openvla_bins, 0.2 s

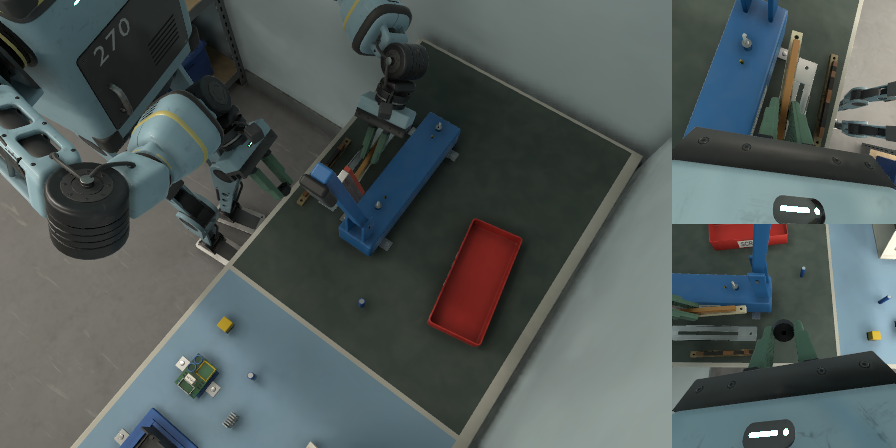R -105 -71 984, 58 66 48, -45 75 -49, 26. L 74 -148 1110, -28 79 54, -86 -46 23, 15. Base. Camera 1055, -4 -38 -92

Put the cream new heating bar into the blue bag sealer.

128 128 128 128 128 128 0 128 128 128 128 128 128 0 131 147 124
